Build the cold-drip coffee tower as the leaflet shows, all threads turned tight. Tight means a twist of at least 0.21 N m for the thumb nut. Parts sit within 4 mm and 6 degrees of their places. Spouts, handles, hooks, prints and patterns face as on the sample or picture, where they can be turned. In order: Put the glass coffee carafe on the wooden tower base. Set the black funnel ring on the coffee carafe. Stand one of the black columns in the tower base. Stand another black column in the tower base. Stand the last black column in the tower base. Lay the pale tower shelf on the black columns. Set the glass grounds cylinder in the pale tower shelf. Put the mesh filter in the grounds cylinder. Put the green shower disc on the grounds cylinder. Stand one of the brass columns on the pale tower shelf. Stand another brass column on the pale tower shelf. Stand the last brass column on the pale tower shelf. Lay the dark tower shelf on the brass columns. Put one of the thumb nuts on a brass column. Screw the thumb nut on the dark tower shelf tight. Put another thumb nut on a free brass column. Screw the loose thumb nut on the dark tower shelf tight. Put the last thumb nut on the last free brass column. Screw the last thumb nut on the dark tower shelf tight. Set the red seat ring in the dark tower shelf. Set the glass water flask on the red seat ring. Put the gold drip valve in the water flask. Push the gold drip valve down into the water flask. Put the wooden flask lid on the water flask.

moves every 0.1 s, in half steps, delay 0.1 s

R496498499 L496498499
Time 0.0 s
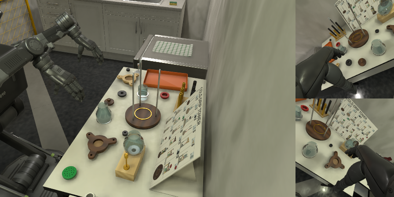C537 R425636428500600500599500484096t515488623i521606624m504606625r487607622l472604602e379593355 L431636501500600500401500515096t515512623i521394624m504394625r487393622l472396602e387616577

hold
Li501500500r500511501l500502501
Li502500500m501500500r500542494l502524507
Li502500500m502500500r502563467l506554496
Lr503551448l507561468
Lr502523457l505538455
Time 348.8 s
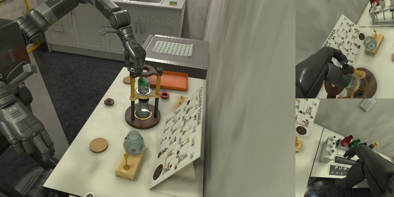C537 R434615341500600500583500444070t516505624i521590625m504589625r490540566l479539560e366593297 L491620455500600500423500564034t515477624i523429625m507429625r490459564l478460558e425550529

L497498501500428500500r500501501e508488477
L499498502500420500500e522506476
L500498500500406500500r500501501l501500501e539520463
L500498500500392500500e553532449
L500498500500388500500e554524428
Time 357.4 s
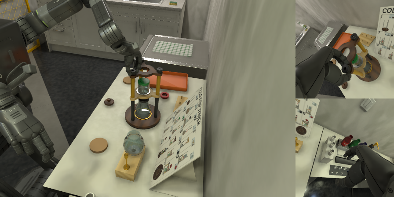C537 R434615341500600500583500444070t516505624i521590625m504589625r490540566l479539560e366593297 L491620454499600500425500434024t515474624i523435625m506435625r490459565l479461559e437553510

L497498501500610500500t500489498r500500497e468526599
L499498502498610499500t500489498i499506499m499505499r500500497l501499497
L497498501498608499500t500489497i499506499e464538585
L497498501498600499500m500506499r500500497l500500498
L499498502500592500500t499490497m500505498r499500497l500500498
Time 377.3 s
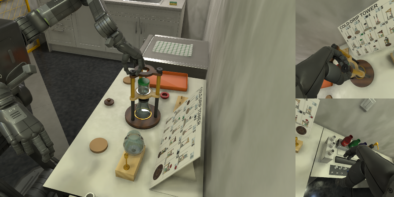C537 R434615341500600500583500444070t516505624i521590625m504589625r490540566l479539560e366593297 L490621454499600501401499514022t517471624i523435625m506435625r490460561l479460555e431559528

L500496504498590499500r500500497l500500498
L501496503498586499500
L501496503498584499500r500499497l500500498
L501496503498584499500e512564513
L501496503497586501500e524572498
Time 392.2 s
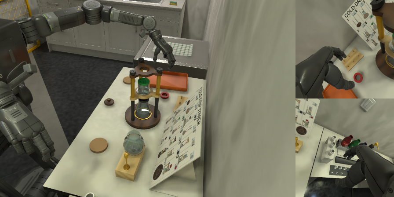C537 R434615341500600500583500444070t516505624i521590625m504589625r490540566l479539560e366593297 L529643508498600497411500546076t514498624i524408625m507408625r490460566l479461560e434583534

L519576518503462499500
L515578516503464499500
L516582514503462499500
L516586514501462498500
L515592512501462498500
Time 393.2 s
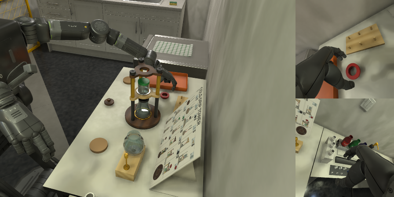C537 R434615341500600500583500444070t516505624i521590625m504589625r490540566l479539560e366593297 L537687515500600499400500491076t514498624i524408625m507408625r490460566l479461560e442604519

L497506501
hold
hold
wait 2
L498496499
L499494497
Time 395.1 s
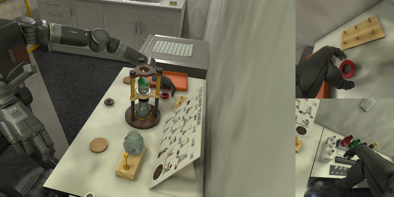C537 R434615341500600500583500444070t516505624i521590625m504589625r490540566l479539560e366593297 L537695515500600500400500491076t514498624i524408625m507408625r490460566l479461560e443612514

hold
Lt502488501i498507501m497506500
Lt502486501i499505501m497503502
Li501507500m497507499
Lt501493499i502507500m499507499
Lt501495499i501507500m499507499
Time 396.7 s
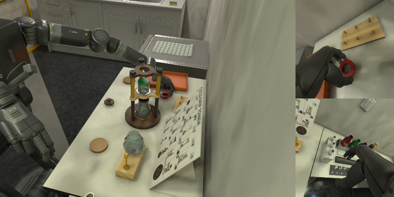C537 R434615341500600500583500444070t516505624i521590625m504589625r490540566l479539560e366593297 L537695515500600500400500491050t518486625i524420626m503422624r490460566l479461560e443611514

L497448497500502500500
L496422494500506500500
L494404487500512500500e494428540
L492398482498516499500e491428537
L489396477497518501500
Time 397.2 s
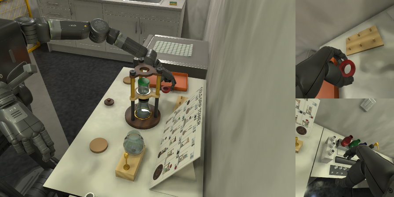C537 R434615341500600500583500444070t516505624i521590625m504589625r490540566l479539560e366593297 L537678513500600500400500497050t518486625i524420626m503422624r490460566l479461560e441595524

L488398474499520502500
L490396471499524502500
L488396470497526501500
L484398468497528501500
L480400467498528499500e486464516
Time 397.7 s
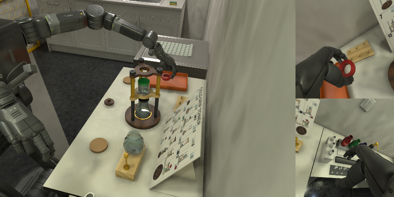C537 R434615341500600500583500444070t516505624i521590625m504589625r490540566l479539560e366593297 L534651506499600499401500517050t518486625i524420626m503422624r490460566l479461560e436584531

L477402464500530500500e488464510
L473404462500532500500e491468507
L466408460499532502500e489468507
L461412456499532502500
L455418449499534502500
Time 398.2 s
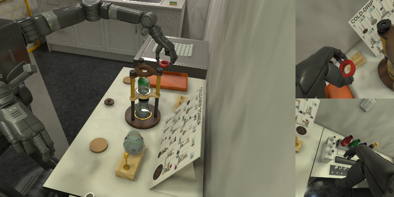C537 R434615341500600500583500444070t516505624i521590625m504589625r490540566l479539560e366593297 L527627496499600499410499544050t518486625i524420626m503422624r490460566l479461560e433575533

L449426441497532501500
L445448435497532501500
L439472428497534501500
L437496428499534504500e497494501
L437510428499534502500
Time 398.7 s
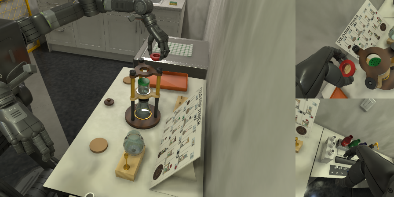C537 R434615341500600500583500444070t516505624i521590625m504589625r490540566l479539560e366593297 L514613479498600498428500569050t518486625i524420626m503422624r490460566l479461560e431572535

L446516439499528502500
L460518458499520502500
L475514476499512502500
hold
hold
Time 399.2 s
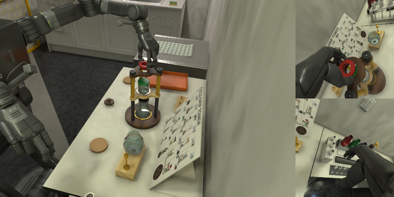C537 R434615341500600500583500444070t516505624i521590625m504589625r490540566l479539560e366593297 L504618467496600499442499582050t518486625i524420626m503422624r490460566l479461560e431574535

L497498501
hold
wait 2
L497496501498500499500
L497496501497500501500
L497500501
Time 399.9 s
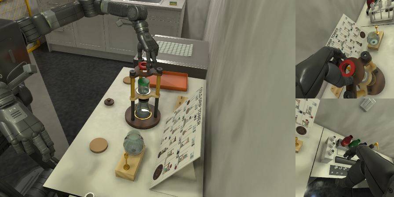C537 R434615341500600500583500444070t516505624i521590625m504589625r490540566l479539560e366593297 L504618467496600498442499581050t518486625i524420626m503422624r490460566l479461560e431574535

L498504499
L498506499
L497508501
L497508501
L496508500
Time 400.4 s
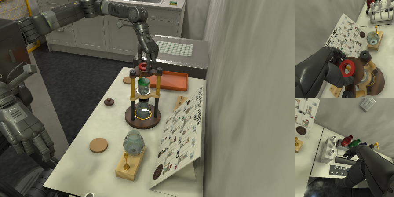C537 R434615341500600500583500444070t516505624i521590625m504589625r490540566l479539560e366593297 L504620467495600498442499582050t518486625i524420626m503422624r490460566l479461560e431575535

L496506499
L498508499
hold
L497502501
L497498501
hold
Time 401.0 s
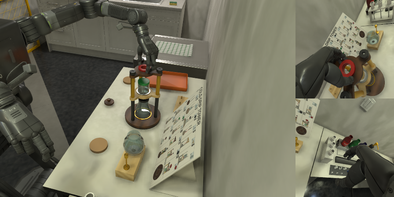C537 R434615341500600500583500444070t516505624i521590625m504589625r490540566l479539560e366593297 L503621467495600497442500582050t518486625i524420626m503422624r490460566l479461560e431576535

hold
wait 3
Lt497512499i500493500m500494501
Lt497513499
Lt498512499m500494501
Lt499507500i500493500m500495500
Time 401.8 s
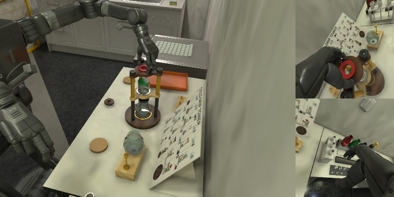C537 R434615341500600500583500444070t516505624i521590625m504589625r490540566l479539560e366593297 L503621467495600497442499582067t515497624i524414626m503418625r490460566l479461560e431576535

Lt500500501i500497500m500495500
Lt500497501i500499500m500495500
Li500502500m500496499
Lm500496499
Lm500496499
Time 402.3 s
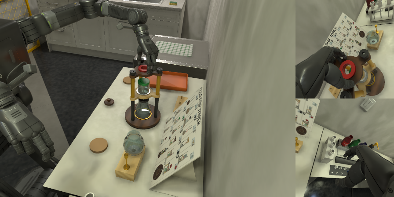C537 R434615341500600500583500444070t516505624i521590625m504589625r490540566l479539560e366593297 L504621467495600497442499582070t515496625i524412626m503411624r490460566l479461560e431576535

Lm500499501
Lm500501501
hold
Lm500502500
Lm500502500
Lm500502500
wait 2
L497484501t500503499i500496499m504495501
L496470499
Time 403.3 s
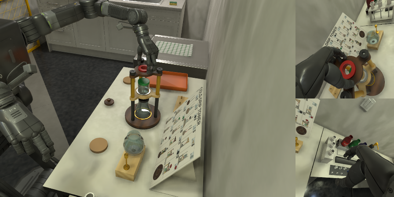C537 R434615341500600500583500444070t516505624i521590625m504589625r490540566l479539560e366593297 L504621467495600498442499582071t515496625i524411626m504411625r490460566l479461560e431575535

L493464478t500502500
L487470455500502500500m501499500
L480474427
L477478406500504500500m500501500e522472457
L475484395501504498500
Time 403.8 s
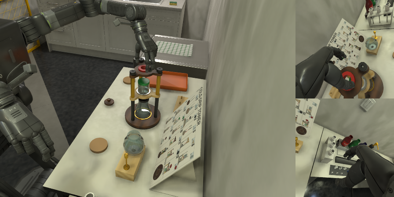C537 R434615341500600500583500444070t516505624i521590625m504589625r490540566l479539560e366593297 L500614453495600497444499583076t515499625i524408625m507407625r490460566l479461560e435571529

L472494396501504496500
L472514398501502496500
L477536406501498496500e525490443
L484556415501496496500
L489568421501496496500
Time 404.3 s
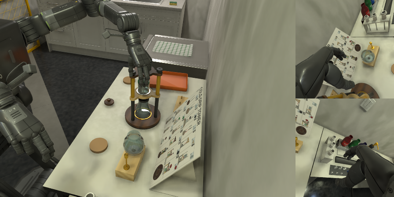C537 R434615341500600500583500444070t516505624i521590625m504589625r490540566l479539560e366593297 L495620427498600500444499583076t515499625i524408625m507408625r490460566l479461560e442567514

L493578427499496497500
L495580432
L496582437e524526436
L496584437501500498500
L497582439
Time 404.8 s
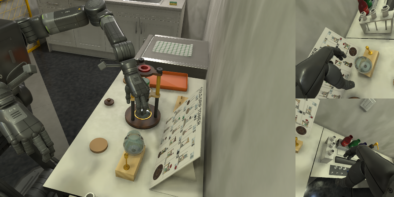C537 R434615341500600500583500444070t516505624i521590625m504589625r490540566l479539560e366593297 L495641409499600500442499582076t515499625i524408625m507408625r490460566l479461560e448574498

L497578445
L500560460499500497500
L498540476
L499520491
hold
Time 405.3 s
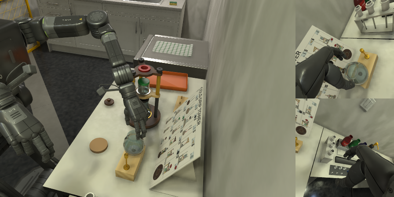C537 R434615341500600500583500444070t516505624i521590625m504589625r490540566l479539560e366593297 L495656399500600500442500582076t515499625i524408625m507408625r490460566l479461560e451582487

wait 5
L499496504
hold
hold
hold
L499508504e501498492
L499520504e501504492
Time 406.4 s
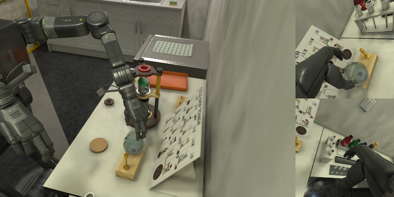C537 R434615341500600500583500444070t516505624i521590625m504589625r490540566l479539560e366593297 L495656399500600500442500582076t515499625i524408625m507408625r490460566l479461560e451582487

L499528502
L499532502
L499530504
L499522504
hold
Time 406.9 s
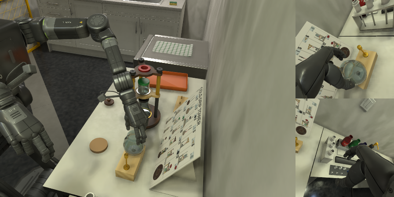C537 R434615341500600500583500444070t516505624i521590625m504589625r490540566l479539560e366593297 L495664399500600500442500582076t515499625i524408625m507408625r490460566l479461560e451586486

hold
L497498501
hold
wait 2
Lt501494500i497508500m497507500
Lt503479500i498512500m497509500
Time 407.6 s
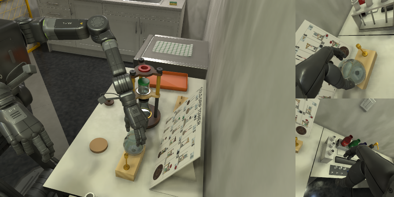C537 R434615341500600500583500444070t516505624i521590625m504589625r490540566l479539560e366593297 L495665399500600500442500582073t515497625i523410625m506409625r490460566l479461560e451586485

Lt503476500i501505502m496505503
Li502512499m499512498
Lt503481498i502512499m500512498
Lt503479497i501512500m501512498
L499496502t502477497m501511497
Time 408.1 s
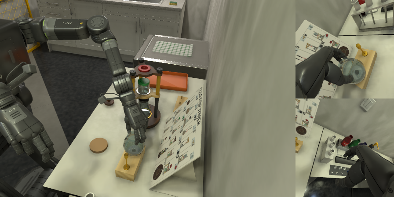C537 R434615341500600500583500444070t516505624i521590625m504589625r490540566l479539560e366593297 L495665399500600500442500582048t518482626i525418626m503420626r490460566l479461560e451586485

Lt501477497i500509500m501511497
Lt500477497
Lt499477496
hold
hold
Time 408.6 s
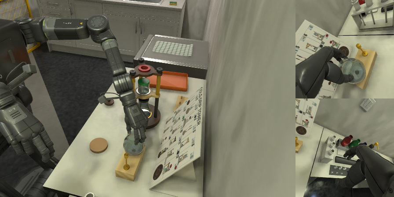C537 R434615341500600500583500444070t516505624i521590625m504589625r490540566l479539560e366593297 L495665399500600500442500582048t518482627i526418627m504420626r490460566l479461560e451586485

L499482502
L499464502
L501444503
L500430506
L502412518e494454523
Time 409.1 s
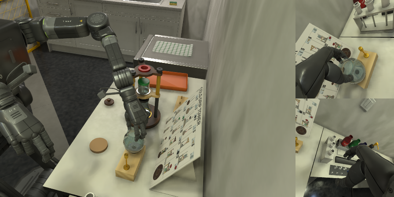C537 R434615341500600500583500444070t516505624i521590625m504589625r490540566l479539560e366593297 L495655399500600500442500582048t517482627i526418627m504420626r490460566l479461560e451582488

L505404534e489446534
L509402546500498500500
L512404555
L512408560
L513412564
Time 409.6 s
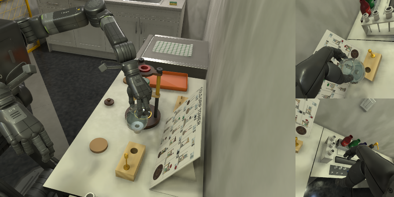C537 R434615341500600500583500444070t516505624i521590625m504589625r490540566l479539560e366593297 L498631411500600500441500581048t517482627i526418627m504420626r490460566l479461560e447570500

L512414566
L512414566e479474546
L511414568e478474543
L512416571e479478539
L510416570499500502500e481482535
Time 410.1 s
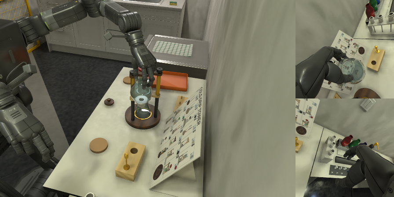C537 R434615341500600500583500444070t516505624i521590625m504589625r490540566l479539560e366593297 L501609428500600500442500581048t517482627i526418627m504420625r490460566l479461560e442564512

L510418572e479482533
L509420574e478482530
L508424577e479484528
L503438578e480492531
L501460584500498500500e477498539
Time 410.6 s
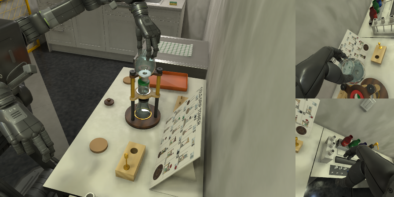C537 R434615341500600500583500444070t516505624i521590625m504589625r490540566l479539560e366593297 L503590448499600499442500581048t517482627i526418627m504420625r490460566l479461560e436560521

L500482592499498502500
L500498594499500504500
L498506576499502502500
L498508552499502502500
L497506525499502502500
